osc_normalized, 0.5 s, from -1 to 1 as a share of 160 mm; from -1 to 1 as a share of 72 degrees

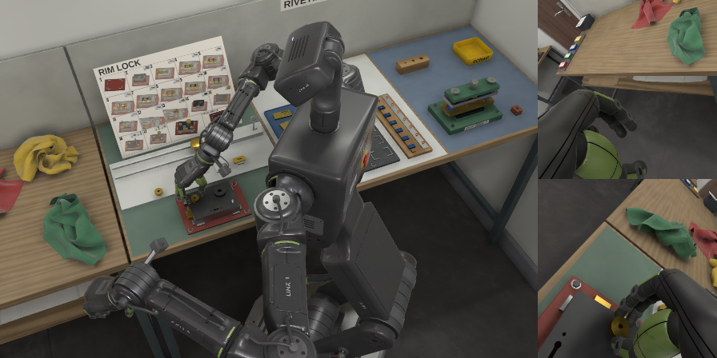R 404 13 878, 0 0 -100, 71 70 0, 16, tips 14 26 125, 24 58 126, 7 56 125, -10 43 55, -22 42 51. L 300 484 1100, 0 -1 -100, -100 0 0, 36, tips 15 -21 125, 24 -72 126, 6 -72 126, -10 -40 66, -22 -39 60. Base. Camera -233 861 2169, 27 -59 -76, -92 -39 -2

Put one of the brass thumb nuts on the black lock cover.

[-0.004, -0.003, -0.016, 0.000, -0.001, -0.028, 0.98, 0.008, 0.036, -0.013, -0.003, -0.017, -0.004, -0.001, -0.012, -0.005, 0.000, 0.000, 0.000, 0.000, 0.000, 0.000, 0.000, 0.000, 0.000, 0.000, 0.000, 0.000, 0.24, 0.000, 0.000, 0.000, 0.000, 0.000, 0.000, 0.000, 0.000, 0.000, 0.000, 0.000, 0.000, 0.000, 0.000, 0.000, 0.000, 0.000, 0.000]
